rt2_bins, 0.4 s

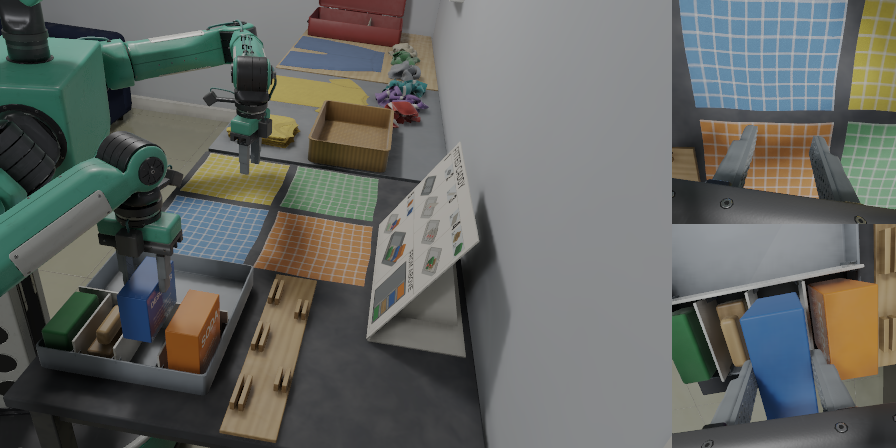R 303 -412 972, 1 -1 -100, 96 -29 1, 47. L 474 3 976, 0 1 -100, 43 90 0, 49. Base. Camera 441 -1094 1523, 19 82 -53, 98 -16 11

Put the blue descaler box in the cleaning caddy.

0 128 128 120 128 128 128 152 128 128 128 128 128 128 142 128 128 128
